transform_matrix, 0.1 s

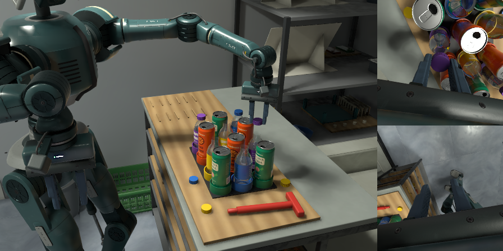R 361 -428 332, 0 0 -100, -85 -53 0, 36. L 607 223 217, -1 0 -100, -100 -2 1, 30. Base. Camera 744 -871 763, -29 84 -46, 95 32 -2
right matrix: 0.528 -0.849 0.003 0.361 -0.849 -0.528 0.002 -0.428 0.000 -0.004 -1.000 0.332; gripper: 0.036
left matrix: 0.022 -1.000 -0.005 0.607 -1.000 -0.022 -0.003 0.223 0.002 0.005 -1.000 0.217; gripper: 0.030
base: 0.000 0.000 0.000

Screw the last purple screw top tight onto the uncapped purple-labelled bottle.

left matrix: 0.018 -1.000 -0.005 0.607 -1.000 -0.018 -0.002 0.224 0.002 0.005 -1.000 0.206; gripper: 0.026
